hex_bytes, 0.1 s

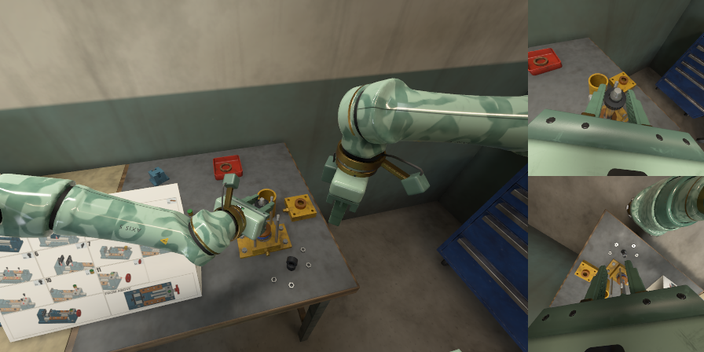R 145 353 271, 0 100 0, -46 0 -89, 32. L -5 438 362, 47 47 75, 84 0 -54, 36. Base. Head -13 44. Camera 621, 0 69 72, 100 0 0

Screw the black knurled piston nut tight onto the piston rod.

7408087C88007FC9F7B5A758804857800800800FFF800800800800800
